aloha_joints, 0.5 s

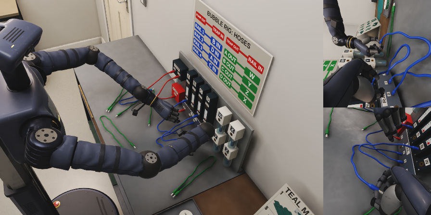R joints 69 26 -78 46 97 -71 -52, 624 -202 67, -23 -19 -95, 33 91 -26, 0, tips 19 36 106, 19 55 108, 6 45 63, -10 43 56, -22 41 51. L joints 71 26 -100 83 14 -12 12, 648 -19 111, 73 -11 -67, -1 98 -17, 12, tips 15 -28 124, 15 -66 125, 6 -43 74, -10 -41 66, -21 -39 59. Torso joints 790. Base. Camera 170 -858 1157, 30 64 -71, 90 -43 0
[1.232, 0.454, -1.743, 1.442, 0.244, -0.212, 0.203, 0.12, 0.015, -0.028, 0.124, 0.015, -0.066, 0.125, 0.006, -0.043, 0.074, -0.010, -0.041, 0.066, -0.021, -0.039, 0.059, 1.202, 0.447, -1.360, 0.803, 1.694, -1.242, -0.909, 0.00, 0.019, 0.036, 0.106, 0.019, 0.055, 0.108, 0.006, 0.045, 0.063, -0.010, 0.043, 0.056, -0.022, 0.041, 0.051, 0.790, 0.000, 0.000, 0.000]

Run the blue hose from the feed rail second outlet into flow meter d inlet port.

[1.344, 0.555, -1.793, 1.884, 0.285, -0.583, 0.201, 0.12, 0.015, -0.028, 0.124, 0.015, -0.066, 0.126, 0.006, -0.044, 0.075, -0.010, -0.040, 0.066, -0.021, -0.039, 0.059, 1.201, 0.444, -1.359, 0.796, 1.695, -1.242, -0.914, 0.00, 0.019, 0.049, 0.099, 0.022, 0.041, 0.097, 0.006, 0.045, 0.063, -0.011, 0.043, 0.056, -0.021, 0.041, 0.051, 0.790, 0.000, 0.000, 0.000]
